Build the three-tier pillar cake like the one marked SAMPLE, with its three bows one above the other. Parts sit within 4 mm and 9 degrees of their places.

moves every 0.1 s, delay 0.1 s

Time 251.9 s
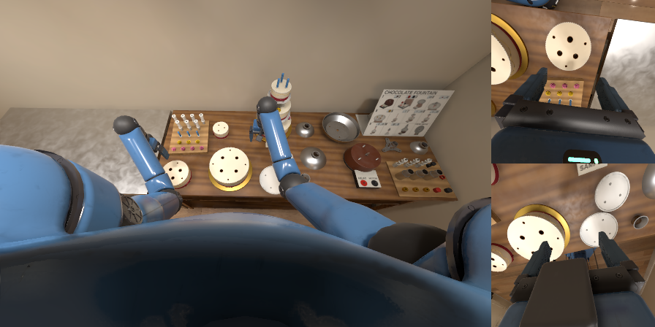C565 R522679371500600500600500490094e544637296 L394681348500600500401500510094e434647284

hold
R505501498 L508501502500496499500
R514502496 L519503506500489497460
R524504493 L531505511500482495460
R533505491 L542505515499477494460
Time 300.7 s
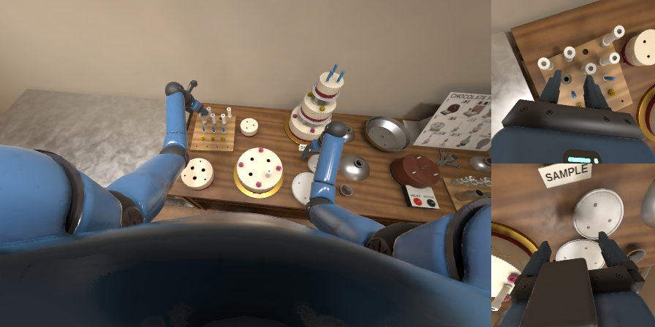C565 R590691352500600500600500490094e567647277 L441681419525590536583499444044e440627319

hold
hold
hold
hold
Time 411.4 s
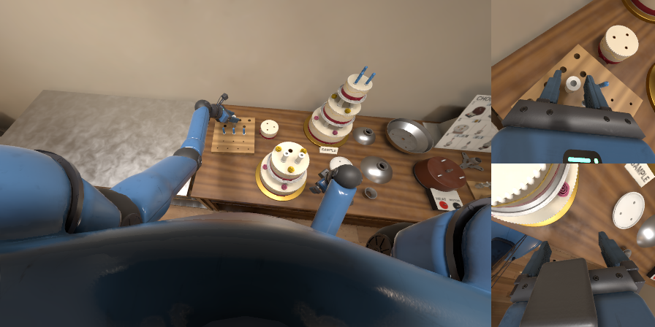C565 R587676313510597523579478557094e552651232 L487690417560571538553500415044e451630317

hold
hold
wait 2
L500500500500500500494
hold
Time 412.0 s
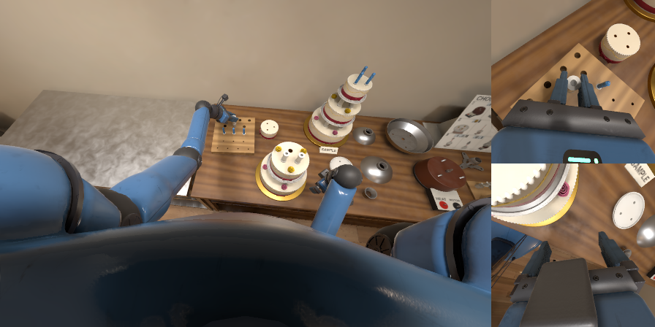C565 R587676313510597523579478557094e552651232 L487691417559571538553500415023e451630317

hold
L500487499
L501474499
L506465494
L512461487500501500500
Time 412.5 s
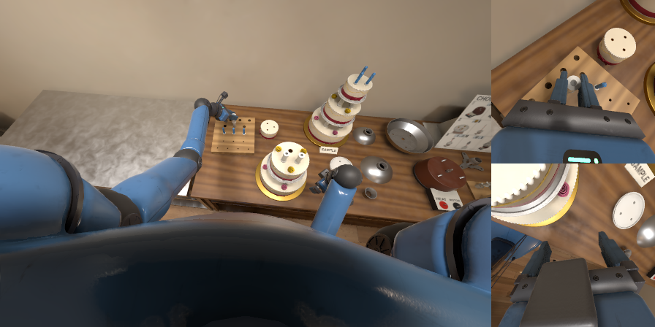C565 R587676313510597523579478557094e552651232 L487685417559571538553500416023e451631315

L520462479500503500500
L527466472499504500500
L529469469499504500500
L530470468500504499500
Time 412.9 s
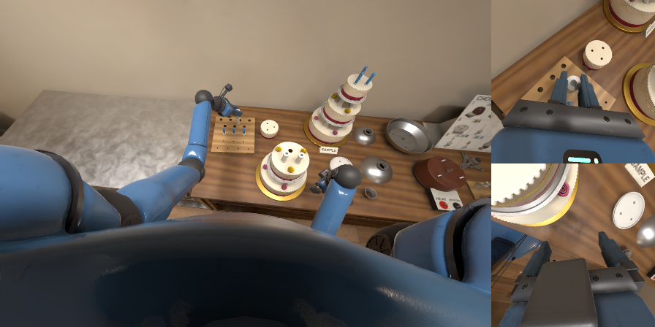C565 R587676313510597523579478557094e552651232 L497667407560572535550500414023e455638306

L530470469500504499500
L529470469499504500500
L529470469499504500500
L530470469500504500500
